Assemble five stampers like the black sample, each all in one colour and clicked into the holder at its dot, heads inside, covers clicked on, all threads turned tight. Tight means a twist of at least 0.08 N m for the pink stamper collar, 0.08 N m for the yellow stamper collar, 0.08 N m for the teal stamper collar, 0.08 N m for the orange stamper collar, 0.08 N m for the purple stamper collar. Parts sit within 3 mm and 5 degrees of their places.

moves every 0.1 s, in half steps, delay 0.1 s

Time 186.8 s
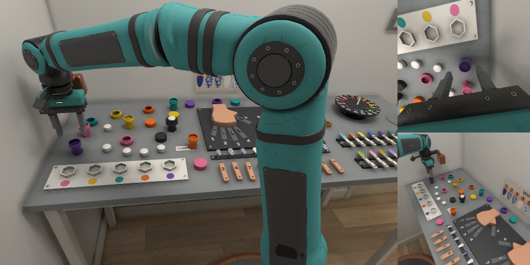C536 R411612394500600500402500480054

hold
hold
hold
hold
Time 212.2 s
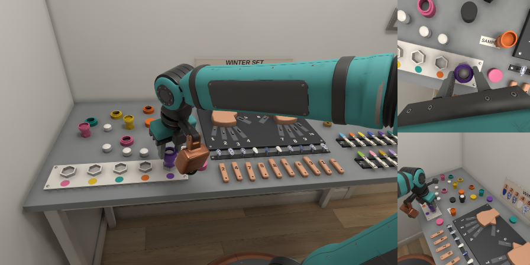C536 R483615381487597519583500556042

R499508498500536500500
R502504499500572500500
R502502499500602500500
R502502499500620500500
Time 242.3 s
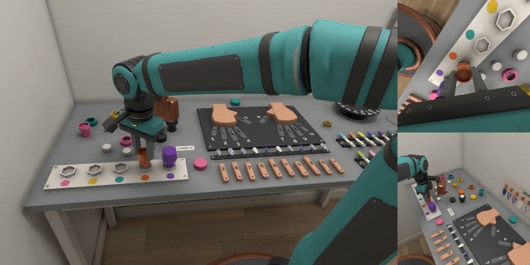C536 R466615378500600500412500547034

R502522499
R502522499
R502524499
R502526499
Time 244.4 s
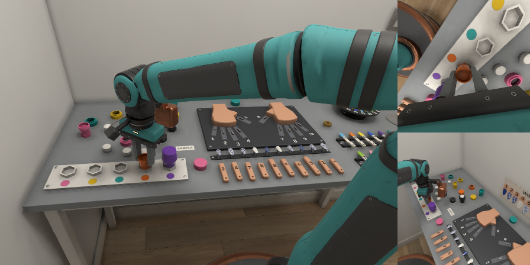C536 R466619378500600500411500546045

R502498499
R502494499
R500474500
R499448506500492500500
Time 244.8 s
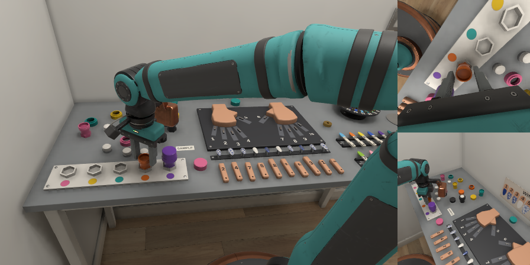C536 R466618378500600500411500546045

R492428536500466500500
R483428570500438500500
R480474588500418500500
R479528587500414500500
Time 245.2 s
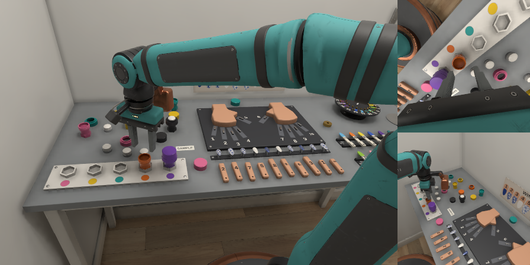C536 R464609386500600500403500522045

R487562561502434499500
R494568535502458499500
R499546513503478501500
hold
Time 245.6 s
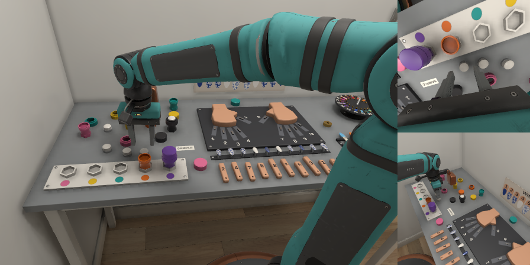C536 R462618394500600500400500493045

R502508499
hold
hold
hold
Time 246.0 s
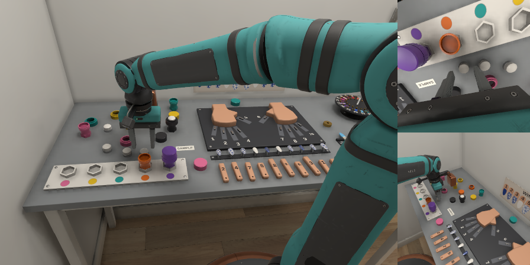C536 R462620394500600500400500491045

R502506499
R501516497
R501526497
R501528497
R502524499
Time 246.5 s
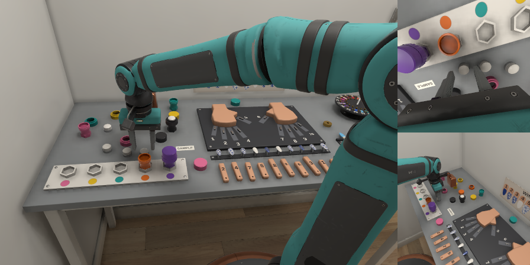C536 R462622394500600501400500491045

R502516499
R502510499
hold
hold
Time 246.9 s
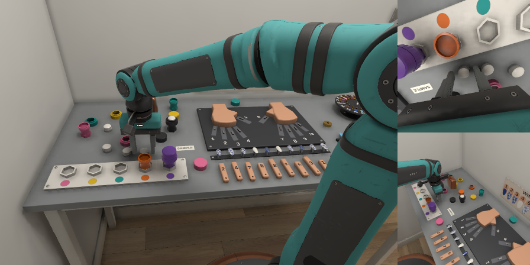C536 R462625394500600501400500491045

R502498499500500500476
hold
hold
hold
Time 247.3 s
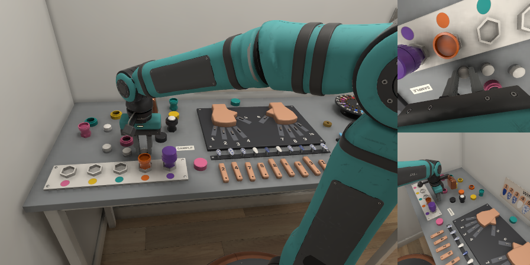C536 R462626394500600500400500491024

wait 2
R502474496
R503450493
R506412480
R510392460
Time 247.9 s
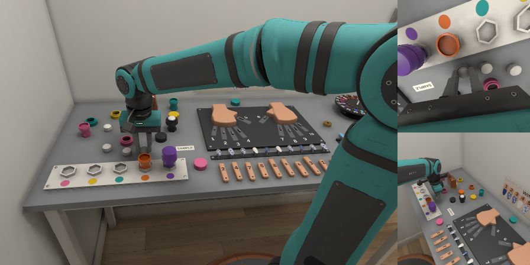C536 R463620393500600500400500491024

R516404433
R522436412
R521474418
R516502435
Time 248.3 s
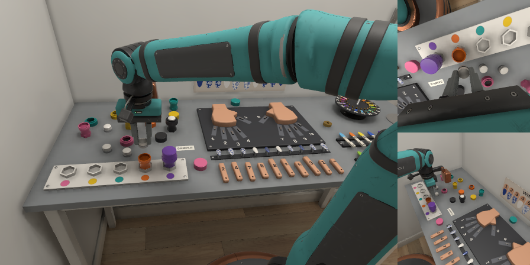C536 R465608383500600501400500491024

R510510463
R504508481
hold
hold
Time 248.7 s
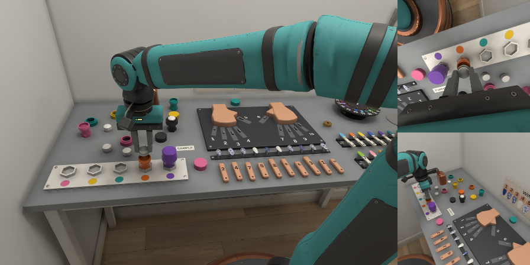C536 R466610378500600500400500491024

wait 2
R502508499
R501516497
R501522497
R502520496
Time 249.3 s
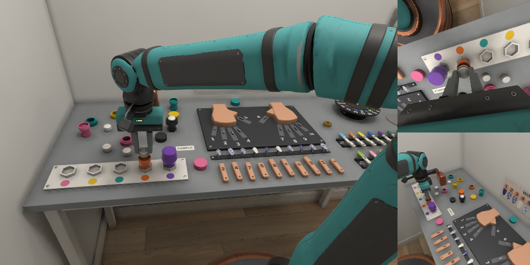C536 R466611378500600500400500491024

R503518498
R502516499
hold
hold
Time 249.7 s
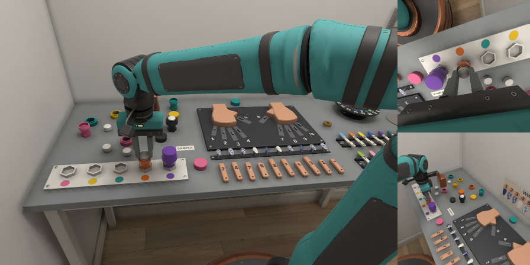C536 R466615378500600500400500491024

hold
hold
R502500496500500500535
hold
hold
R502500499
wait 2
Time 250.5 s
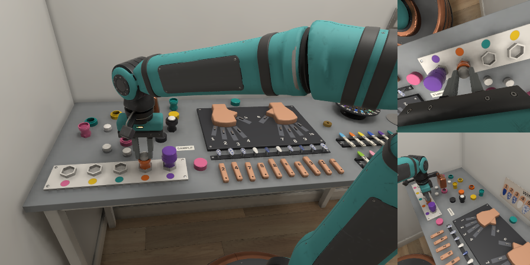C536 R466615378500600500400500491024

hold
hold
R500488504501498502500
R500474514501494502500
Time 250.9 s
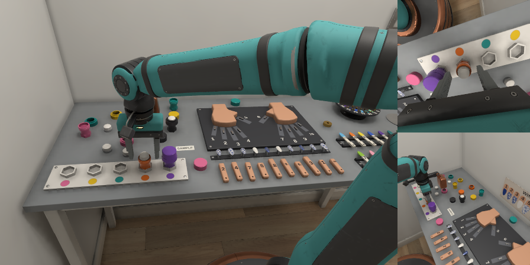C536 R466615378500600500400500491059

R496466545500476500500
R490468589500446500500
R484476627500416500500
R481486645500392500500
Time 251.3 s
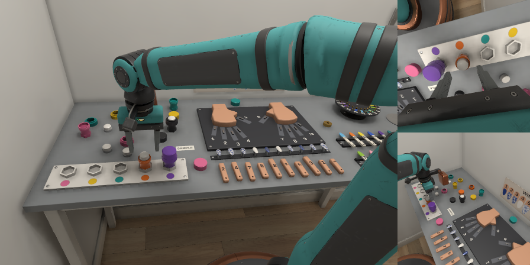C536 R465611386500600500403500476059

R480490648500380500500
R483492644502374499500
R485494640503372501500
R484496636503372501500
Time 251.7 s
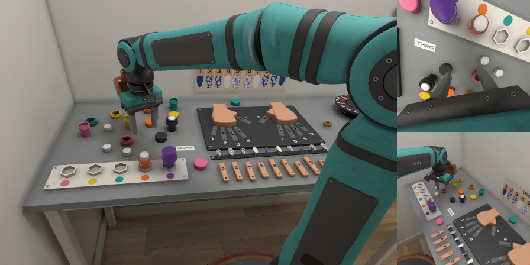C536 R462610409500600500436500424059

R485500633501370502500
R485502633500370500500
R484508638500370500500
R483514644502370499500
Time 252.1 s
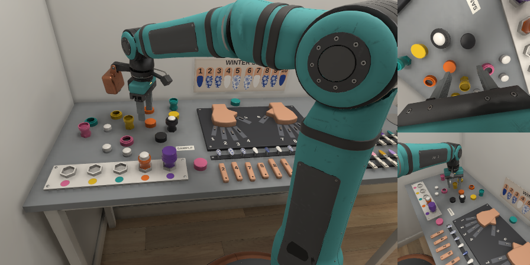C536 R459610430500600500499500400059

R484524646502378499500
R484534638502388499500
R488542615500412500500
R491548579500440500500
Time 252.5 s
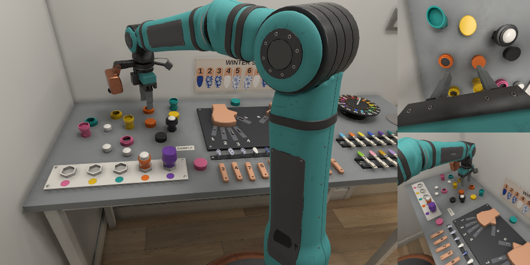C536 R456614452500600500559500419059

R497542544501466502500
R500526519
R502512506
hold
